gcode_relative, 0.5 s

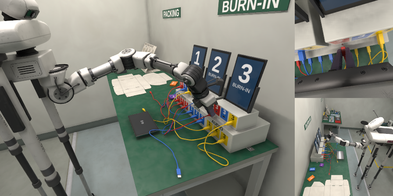R 877 -256 130, 46 0 -89, 0 -100 0, 11. Base. Camera 457 -784 546, 22 87 -45, 95 -29 -10

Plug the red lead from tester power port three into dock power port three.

G91 G1 X1.8 Y0.2 Z-0.2 A0.0 B0.0 C0.0 S0.4
